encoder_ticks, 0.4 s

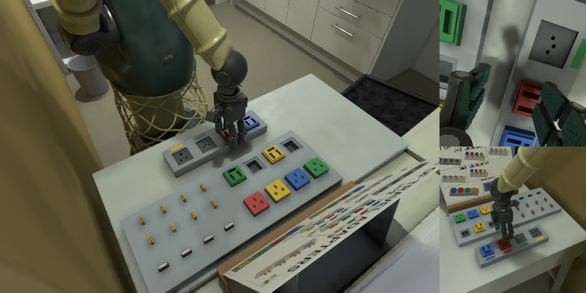R joints 151 -3 25 118 -16 -35 128, 597 -4 80, -1 0 -100, -100 3 1, 64. Torso joints 442. Camera 1062 -315 705, -55 32 -77, 55 84 -4
3765,2009,2329,3395,1871,1649,3504,64,442

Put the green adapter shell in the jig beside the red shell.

3711,2045,2285,3305,1843,1601,3454,64,443
